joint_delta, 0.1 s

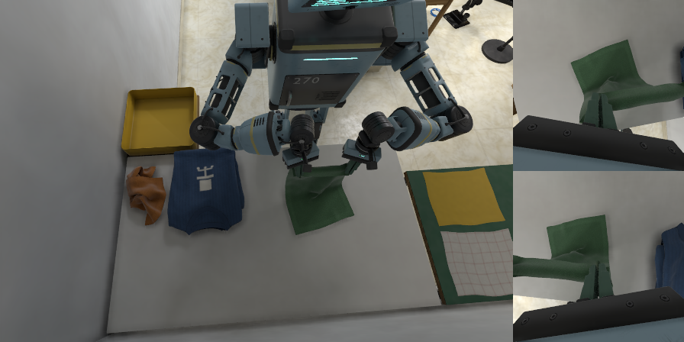R joints 79 32 -67 122 65 -101 63, 408 -94 273, 28 10 -96, 30 -95 -1, 4. L joints 82 31 -70 121 -113 99 62, 408 87 274, 27 -11 -96, -34 -94 1, 3. Torso joints 509. Base. Camera 712 -270 1114, -35 2 -94, 5 100 1

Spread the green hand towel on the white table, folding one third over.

R497507463524519506535496 L478498485522509512527501 B500500500
